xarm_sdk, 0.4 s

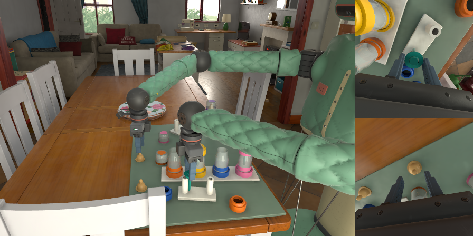R 932 -64 853, 1 1 -100, -28 -96 -2, 46. L 779 177 879, 0 0 -100, -6 100 0, 40. Base. Camera 958 870 1393, -17 -90 -40, -98 19 1
right.set_servo_cartesian([932.1, -64.2, 853.1, -179.1, -0.3, -16.2])
right.set_gripper_position(358)
left.set_servo_cartesian([778.9, 177.3, 879.2, 180.0, 0.0, -176.5])
left.set_gripper_position(306)
base.move(0.0, 0.0, 0.0)

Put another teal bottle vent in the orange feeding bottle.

right.set_servo_cartesian([932.1, -64.3, 852.7, -179.1, -0.2, -16.2])
left.set_servo_cartesian([778.7, 177.4, 886.5, 180.0, -0.1, -169.4])
left.set_gripper_position(290)
base.move(0.0, -0.1, 0.0)
